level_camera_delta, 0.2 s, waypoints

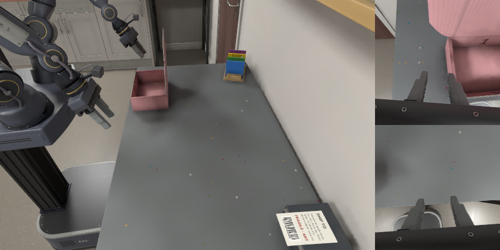R -260 452 547, 41 91 2, 6 0 -100, 44. L -237 487 1090, 53 85 -4, -8 1 -100, 34. Base. Camera 629, -2 66 75, 100 3 0

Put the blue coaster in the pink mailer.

R501501500500500500500 L501500500500500500500 B505556451
